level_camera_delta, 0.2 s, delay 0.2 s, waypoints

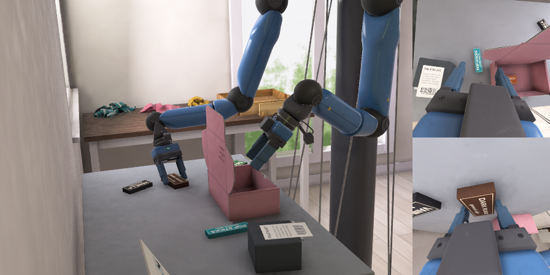R -140 602 1648, 29 82 -50, 86 0 51, 62. L 109 417 1260, -65 76 -3, -5 0 100, 70. Base. Camera 622, -1 27 96, 100 5 0

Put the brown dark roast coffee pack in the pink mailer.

R500499500500500499485 L500499500501500500500 B500500500
